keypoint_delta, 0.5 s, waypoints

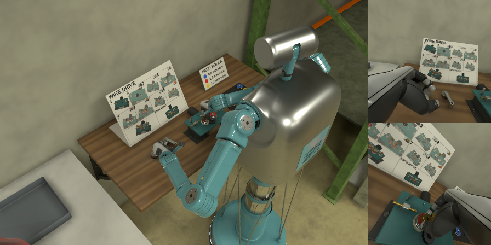R 108 1351 1293, -1 100 0, -36 0 93, 8, tips 14 31 124, 15 63 125, 6 45 63. L -77 1304 1057, 34 67 66, 89 0 -46, 22, tips 15 -29 125, 24 -66 126, 6 -65 126. Base. Camera 1461, 0 73 68, 100 0 0

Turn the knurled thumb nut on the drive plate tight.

R500499500504501496499501506t500496500i500504501m500500500 L499500500505499499497499503t500500500i500499500m500500500 B500500500
